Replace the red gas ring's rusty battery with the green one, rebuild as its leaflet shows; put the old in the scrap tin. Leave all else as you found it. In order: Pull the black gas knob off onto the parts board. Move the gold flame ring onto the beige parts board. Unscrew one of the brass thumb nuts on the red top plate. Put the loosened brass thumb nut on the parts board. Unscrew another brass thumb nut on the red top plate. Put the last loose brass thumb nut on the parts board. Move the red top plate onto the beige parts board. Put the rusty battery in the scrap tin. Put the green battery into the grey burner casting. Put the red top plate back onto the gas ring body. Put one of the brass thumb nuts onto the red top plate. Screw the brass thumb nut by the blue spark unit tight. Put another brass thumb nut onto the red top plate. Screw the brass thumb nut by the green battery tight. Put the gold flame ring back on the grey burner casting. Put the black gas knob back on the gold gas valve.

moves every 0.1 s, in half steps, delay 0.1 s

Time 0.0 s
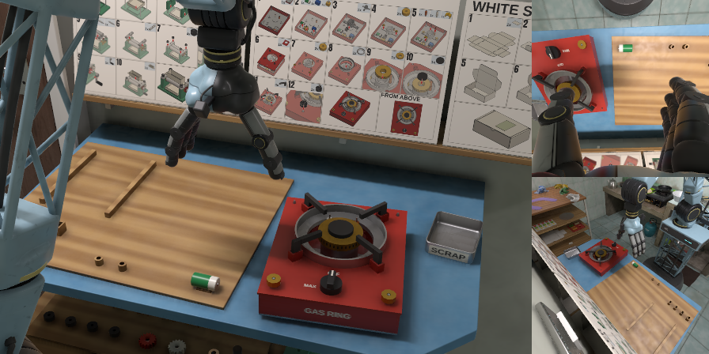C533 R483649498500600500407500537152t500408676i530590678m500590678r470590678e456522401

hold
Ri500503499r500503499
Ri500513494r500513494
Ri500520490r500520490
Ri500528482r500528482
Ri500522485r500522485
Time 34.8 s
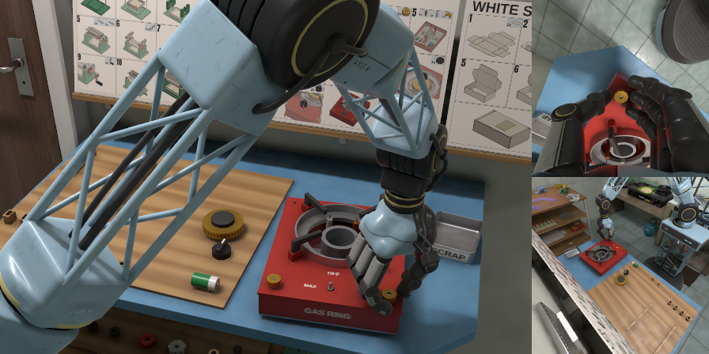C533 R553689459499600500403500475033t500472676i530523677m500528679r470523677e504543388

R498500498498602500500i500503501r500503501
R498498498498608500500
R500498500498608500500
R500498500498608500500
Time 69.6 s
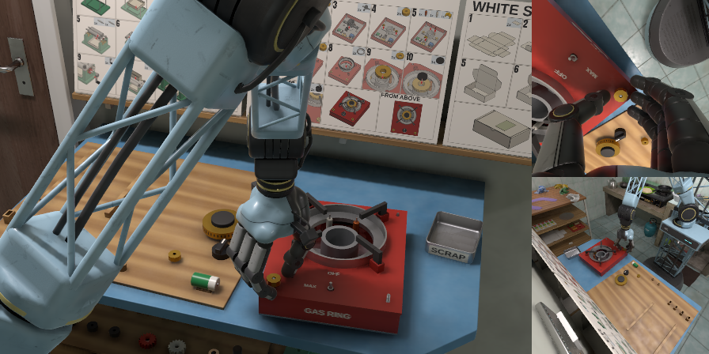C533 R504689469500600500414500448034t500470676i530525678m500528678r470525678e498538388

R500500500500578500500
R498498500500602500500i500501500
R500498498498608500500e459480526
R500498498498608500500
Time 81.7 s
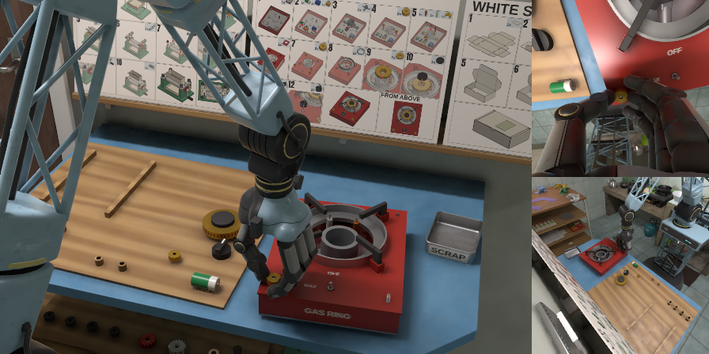C533 R504689469500600500591500460018t500480675i530514676m500521679r470516676e458529416

R500500498502398502500t500507497i500501500m500491497r500501500
R500500500500398502500t500505499m500492498
R500500500500396500500i500502501r500502501
R500500500502396500500m500491498
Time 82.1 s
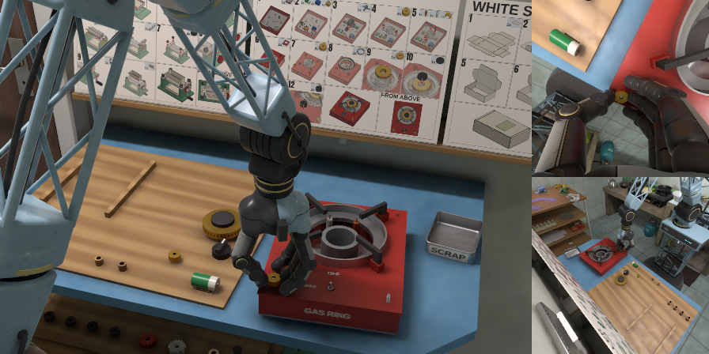C533 R504689469500600500595500530018t500480675i530514676m500521679r470516676e464528411

R500500500502398502500t500505498e539502472
R502500500500398502500t500504498m500492498
R502500500500396502500t500502499i500501500m500493498r500501500
R500500500500394500500i500502500m500494498
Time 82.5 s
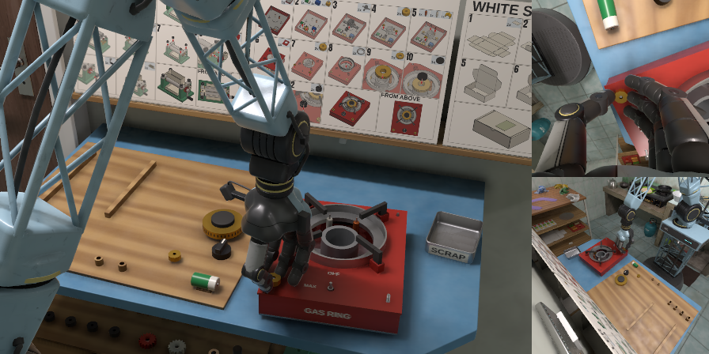C533 R504689469500600500551500586019t500479676i530515677m500521679r470517677e471529406

R500500500500394500500r500502500
R500500500500394502500t500504499i500501500m500493498r500501500
R500500500500394502500t500507498i500498500m500492498r500499500
R500500500502392502500t500510497i500497499m500490497r500497499
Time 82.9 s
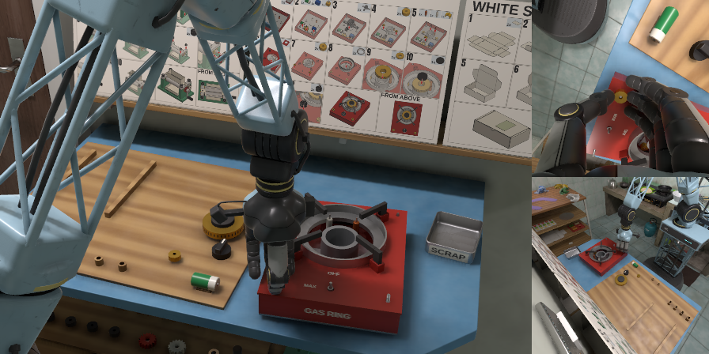C533 R504689469500600500478500598019t500478676i530517677m500521679r470519677e477530402

R500500500502392500500i500497499
R500500502502392500500t500508497m500492497e544514470
R500500502500394500500t500505498i500501500r500501500
R500500502500394500500t500504499i500502501m500493498r500502501
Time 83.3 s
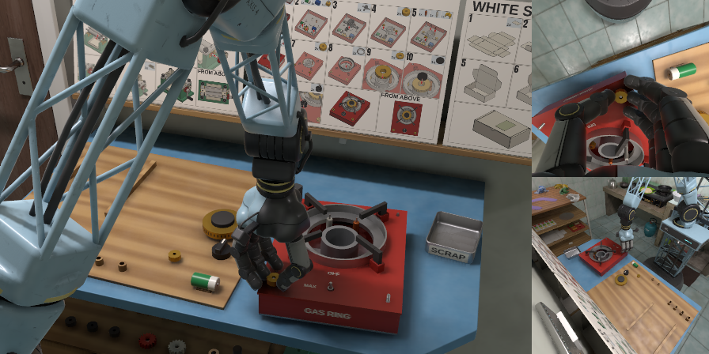C533 R504689469500600500417500556018t500479676i530514676m500521679r470516676e485532396

R498500502500392500500t500503499m500494498
R498500502502392502500t500504499m500493498
R500500502502394502500m500494498
R500500502502416500500t500502499m500497499
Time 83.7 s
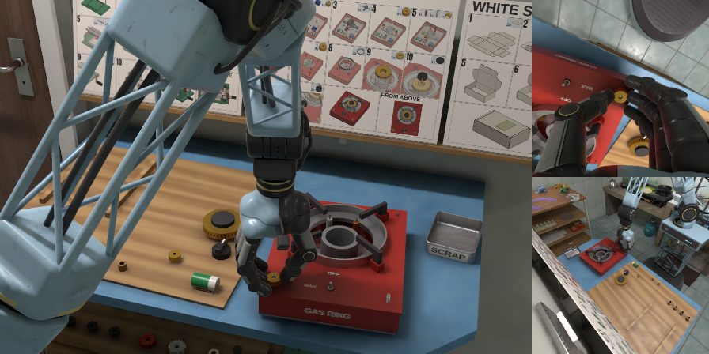C533 R504689469499600500403499474019t500478676i530516677m500521679r470518677e497537389

R500500500500456500500t500499500m500499500
R498500500m500500499
R500500500500500500500t500499500i500501500m500501500r500501500
R500500500t500499500i500502500r500502500
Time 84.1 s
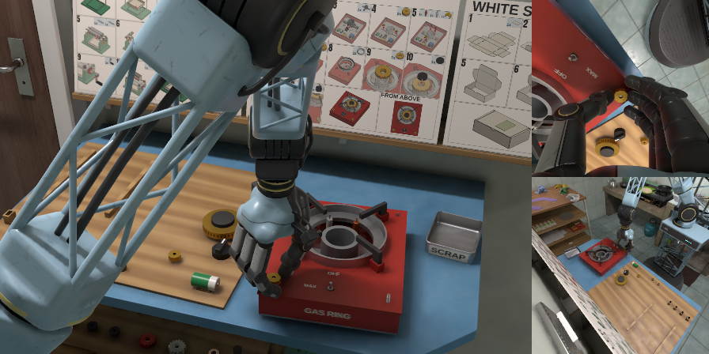C533 R504689469499600500415499447021t500477676i530516677m500522679r470518677e499538387

Rt500498500m500501500
Rt500495500i500506500m500505500r500505500
Rt500494499i500508500m500506499r500507500
R500498500500520500500t500495500i500508501m500504500
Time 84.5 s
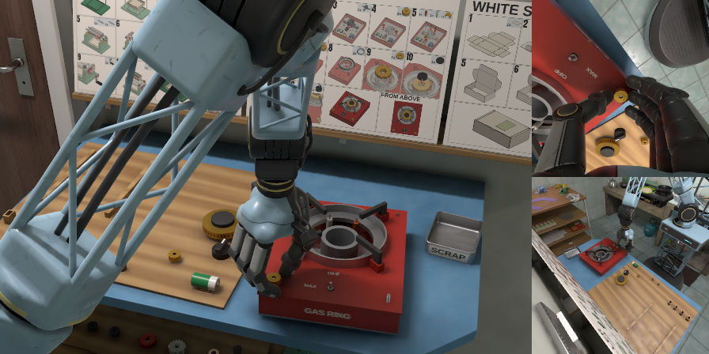C533 R504689469500600500415500448025t500475676i530518677m500524679r470520677e499538387

R500498500500558500500m500501500r500504501
R498498500498592500500t500499500e463482523
R498500498498606500500m500500499
R500500498498608500500i500501500m500500499
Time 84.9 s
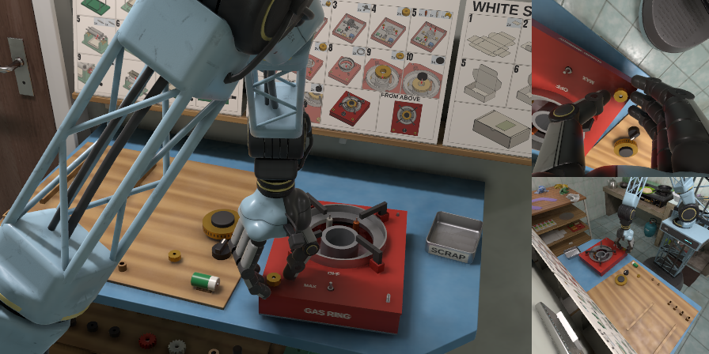C533 R504689469500600500402500480033t500471676i530526678m500527679r470527678e494536390

R500498498500608500500
R500498500500606500500
R500498500498606500500
R500498500498606500500
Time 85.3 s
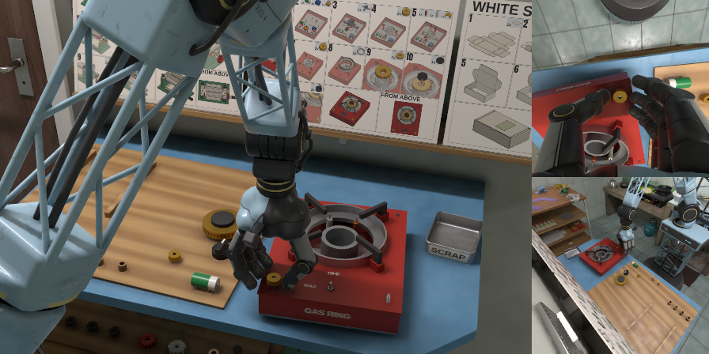C533 R504689469499600501416499554033t500471676i530527678m500527678r470527678e485532396

R500500500498608498500
R500500498498608498500
R498500498498606500500
R500500500500604500500e472494518
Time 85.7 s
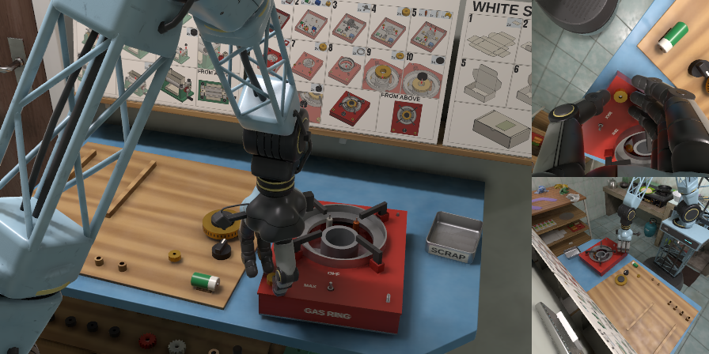C533 R504689469500600500485500599033t500471676i530527678m500527678r470527678e475530403

R500500500500602500500
R498502500498602500500
R498500500498602498500
R498500500498602498500
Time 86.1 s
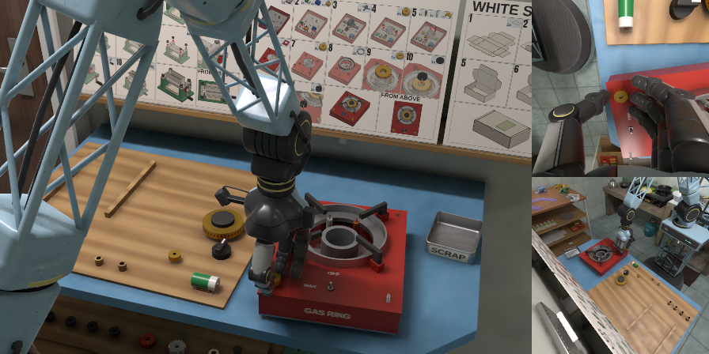C533 R504689469499600500547500588033t500471676i530527678m500527678r470527678e471529406

R500500500500602498500
R500502500500602500500
R500500500500602500500
R500500500498602500500
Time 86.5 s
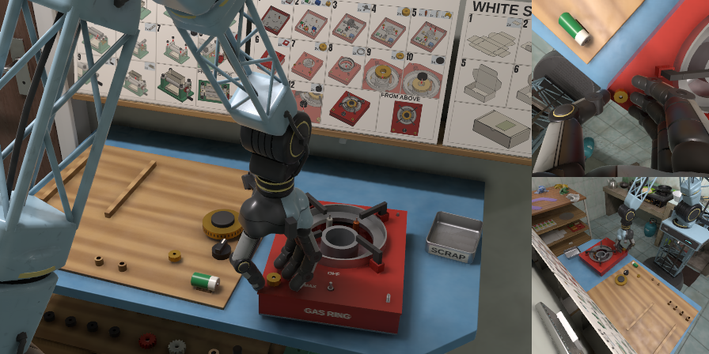C533 R504689469499600500594501535033t500471676i530527678m500527678r470527678e465528411

R500500500498602498500e475500522
R500502500498602498500
R500500500500602498500
R500500502500602498500
